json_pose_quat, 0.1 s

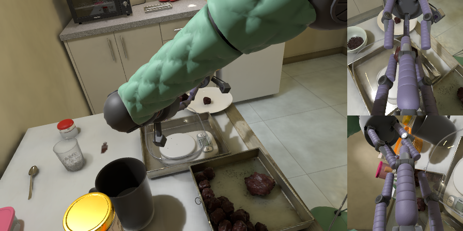R 612 257 969, -17 98 -8, 86 11 -50, 49. L 611 278 972, 16 -89 -43, -82 -36 44, 30. Camera 262 722 1312, 54 -62 -57, -81 -57 -14
{"right": {"position": [0.612, 0.257, 0.969], "rotation": [0.613, -0.604, -0.421, -0.286], "gripper": 0.049}, "left": {"position": [0.611, 0.278, 0.972], "rotation": [0.434, 0.765, -0.362, 0.309], "gripper": 0.030}}

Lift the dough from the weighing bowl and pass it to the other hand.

{"right": {"position": [0.620, 0.218, 0.973], "rotation": [0.612, -0.604, -0.422, -0.287]}, "left": {"position": [0.631, 0.279, 0.974], "rotation": [0.390, 0.772, -0.398, 0.305], "gripper": 0.029}}
